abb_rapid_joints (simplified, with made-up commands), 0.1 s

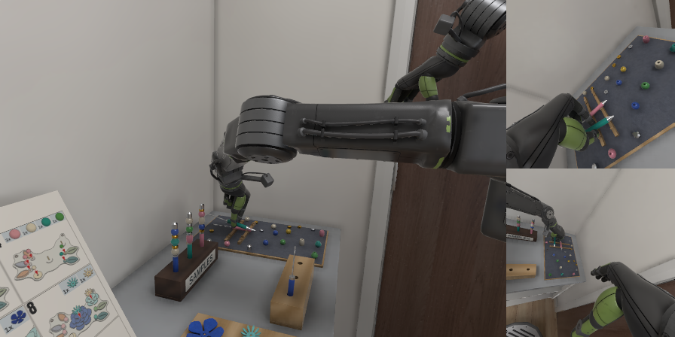R joints 160 9 -104 119 116 -68 101, 293 43 368, 0 0 -100, 100 0 0, 96, tips 15 -12 123, 21 106 124, 4 106 125, -13 107 122, -28 104 102. L joints 90 41 -113 63 121 -36 -48, 635 269 64, 11 11 -99, -62 78 1, 0, tips 15 -36 124, 16 -57 125, 7 -44 68, -10 -40 60, -21 -40 54. Torso joints 472. Base. Camera -87 693 404, 82 -54 -21, -55 -84 3
T_ROB_R: MoveAbsJ [160.1,8.6,-104.4,119.0,116.2,-68.0,100.9], v10, fine, tool0;
T_ROB_R: g_MoveTo 96.0;
T_ROB_R: Set_thumb [14.9,-12.0,123.1];
T_ROB_R: Set_index [21.1,105.6,124.2];
T_ROB_R: Set_middle [3.9,106.3,125.3];
T_ROB_R: Set_ring [-12.5,106.7,121.6];
T_ROB_R: Set_little [-28.2,104.3,102.2];
T_ROB_L: MoveAbsJ [89.9,41.1,-113.0,63.1,121.2,-35.7,-47.7], v10, fine, tool0;
T_ROB_L: g_MoveTo 0.0;
T_ROB_L: Set_thumb [14.8,-35.9,124.1];
T_ROB_L: Set_index [15.9,-57.2,125.1];
T_ROB_L: Set_middle [6.7,-43.9,67.8];
T_ROB_L: Set_ring [-9.6,-40.4,59.8];
T_ROB_L: Set_little [-21.2,-39.9,54.3];
Set_torso [472.3];
Set_base [0.0,0.0,0.0];

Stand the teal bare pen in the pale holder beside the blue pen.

T_ROB_R: MoveAbsJ [160.1,8.6,-104.5,119.0,116.2,-68.0,100.9], v10, fine, tool0;
T_ROB_L: MoveAbsJ [96.8,42.6,-123.1,74.5,107.2,-24.9,-34.1], v500, fine, tool0;
T_ROB_L: Set_thumb [15.3,-44.6,121.3];
T_ROB_L: Set_index [17.0,-48.9,122.4];
T_ROB_L: Set_middle [6.6,-43.9,65.4];
T_ROB_L: Set_ring [-9.6,-41.4,57.5];
T_ROB_L: Set_little [-21.1,-40.8,52.9];
Set_base [-0.1,0.1,0.0];
